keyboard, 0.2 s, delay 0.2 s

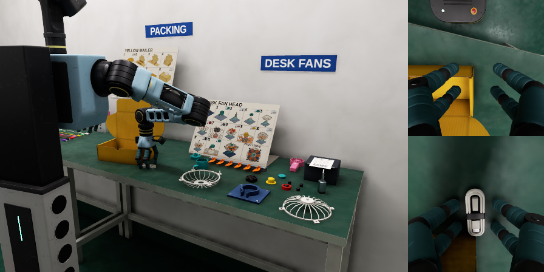R -250 440 1251, 0 100 1, -32 1 -95, 42, tips 19 -29 131, 19 29 131, -19 29 131, -19 -29 131. L -527 290 1301, 0 100 0, -95 0 33, 44, tips 19 30 131, 19 -30 132, -19 -30 131, -19 29 131. Base. Camera 455, 0 24 97, 100 0 0

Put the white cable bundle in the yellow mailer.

R> x16 thumb 0 4 0 index 0 -3 0 middle 0 -4 0 ring 0 3 0
